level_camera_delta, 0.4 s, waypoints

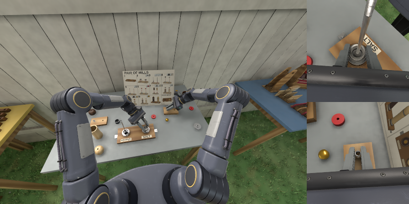R 118 653 533, -71 70 -2, -2 0 100, 12. L -55 634 353, 57 71 -42, -58 0 -81, 33. Base. Camera 696, 0 73 68, 100 0 0

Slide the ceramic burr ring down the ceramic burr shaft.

R500500500500500500489 L499507500500500500467 B500500500
